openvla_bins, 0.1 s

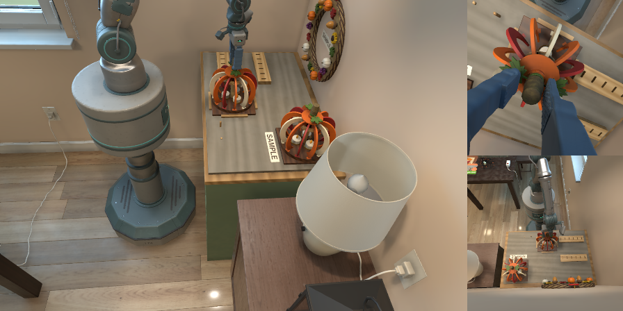R 2 -388 1247, -5 63 77, -25 -76 60, 37. Base. Camera 1755, 6 -63 -77

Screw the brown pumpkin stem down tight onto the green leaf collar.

126 129 127 130 101 96 104 128 128 128
